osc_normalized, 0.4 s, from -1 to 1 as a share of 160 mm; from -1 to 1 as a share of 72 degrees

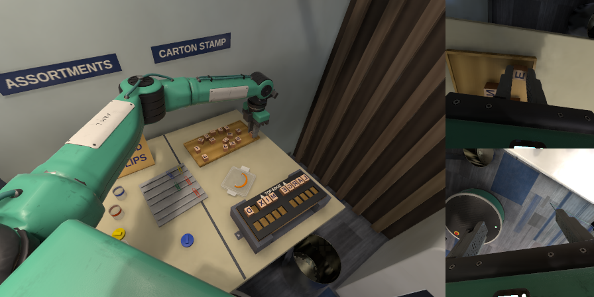R 346 -531 307, 0 0 -100, 0 -100 0, 110. L 740 138 29, 1 0 -100, -65 -76 -1, 21. Base. Head 22 45. Camera 129 28 554, 65 26 -71, 37 -93 0

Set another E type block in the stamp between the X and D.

[0.000, 0.000, 0.000, 0.000, 0.000, 0.000, -1.00, -0.042, -0.011, 0.212, 0.001, 0.001, -0.049, 1.00, 0.000, 0.000, 0.000, 0.000, 0.000]
